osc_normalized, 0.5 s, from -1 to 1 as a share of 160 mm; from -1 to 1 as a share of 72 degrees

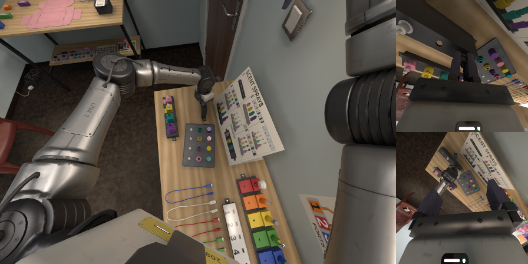R 640 44 591, 22 10 -97, 0 -100 -10, 94. L 606 163 133, 1 0 -100, -55 -84 0, 11. Base. Head 24 69. Camera 211 22 749, 33 15 -93, 40 -91 0

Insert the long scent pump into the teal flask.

[0.000, 0.000, 0.000, 0.000, 0.000, 0.000, -1.00, -0.062, 0.070, 0.476, 0.000, 0.000, 0.000, 1.00, 0.000, 0.000, 0.000, 0.000, 0.000]
